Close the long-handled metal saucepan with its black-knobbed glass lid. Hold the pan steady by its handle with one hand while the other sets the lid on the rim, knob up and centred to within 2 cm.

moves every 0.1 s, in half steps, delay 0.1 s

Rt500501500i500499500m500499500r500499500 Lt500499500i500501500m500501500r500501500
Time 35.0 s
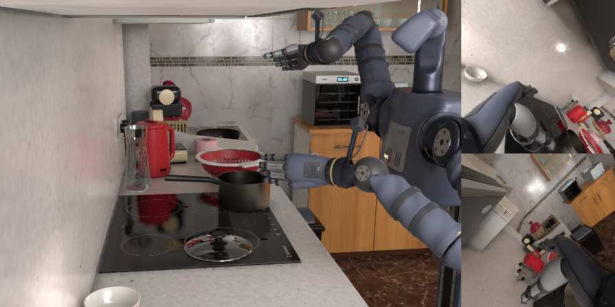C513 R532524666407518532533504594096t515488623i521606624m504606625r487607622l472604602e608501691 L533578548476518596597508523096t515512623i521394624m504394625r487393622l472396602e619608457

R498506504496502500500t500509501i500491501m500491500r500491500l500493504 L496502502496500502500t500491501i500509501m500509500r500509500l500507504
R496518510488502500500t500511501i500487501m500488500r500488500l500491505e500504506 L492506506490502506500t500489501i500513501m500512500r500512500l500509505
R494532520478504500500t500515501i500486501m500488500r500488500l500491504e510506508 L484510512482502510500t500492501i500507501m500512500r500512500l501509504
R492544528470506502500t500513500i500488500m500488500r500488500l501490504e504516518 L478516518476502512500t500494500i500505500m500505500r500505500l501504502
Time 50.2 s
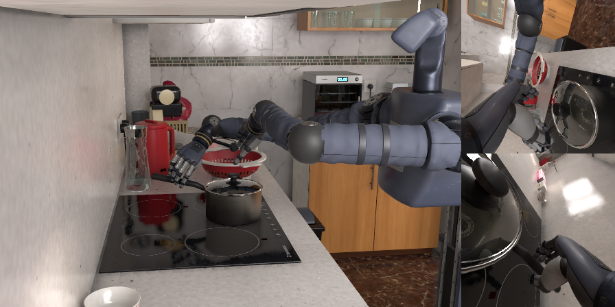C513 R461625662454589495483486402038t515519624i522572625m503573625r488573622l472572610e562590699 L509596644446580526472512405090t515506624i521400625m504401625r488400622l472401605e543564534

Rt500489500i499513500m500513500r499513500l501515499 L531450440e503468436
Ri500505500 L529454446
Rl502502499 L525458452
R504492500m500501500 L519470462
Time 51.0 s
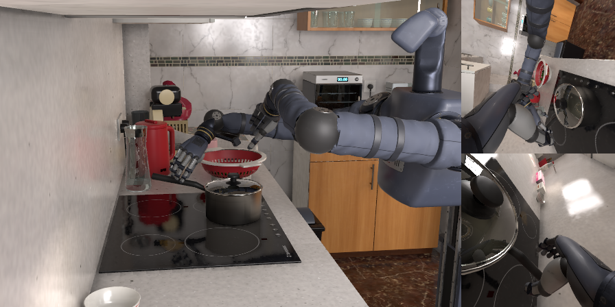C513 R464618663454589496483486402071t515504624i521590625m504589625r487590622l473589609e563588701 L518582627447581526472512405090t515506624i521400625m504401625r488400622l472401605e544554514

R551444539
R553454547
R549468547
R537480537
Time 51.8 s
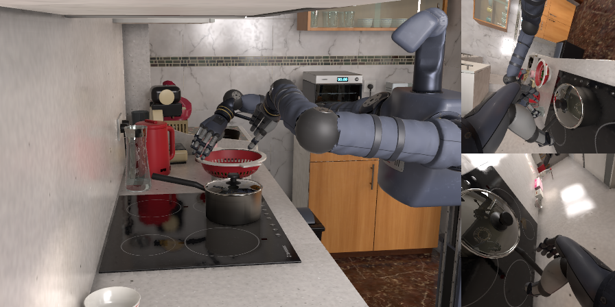C513 R479605676454589496483486402071t515504624i521590625m504589625r487590622l473590609e578579713 L518582627447581526472512405090t515506624i521400625m504401625r488400622l472401605e544554514

hold
hold
hold
hold
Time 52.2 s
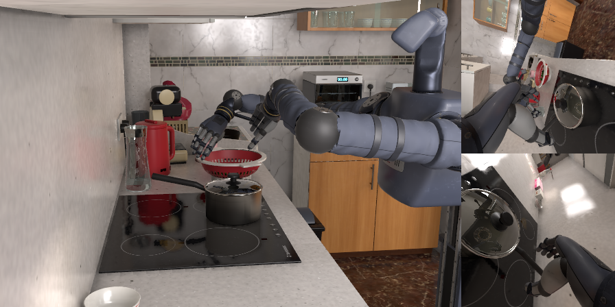C513 R479605676454589496483486402071t515504624i521590625m504589625r487590622l473590609e578579713 L518582627447581526472512405090t515506624i521400625m504401625r488400622l472401605e544554514

hold
hold
hold
hold
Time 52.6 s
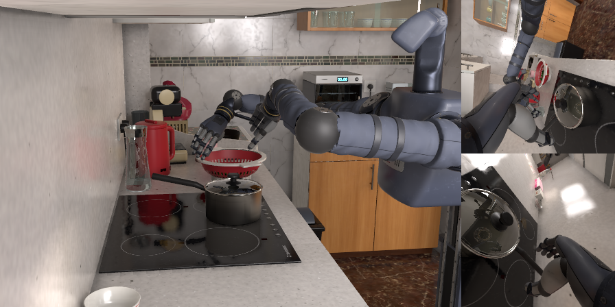C513 R479605676454589496483486402071t515504624i521590625m504589625r487590622l473590609e578579713 L518582627447581526472512405090t515506624i521400625m504401625r488400622l472401605e544554514

done
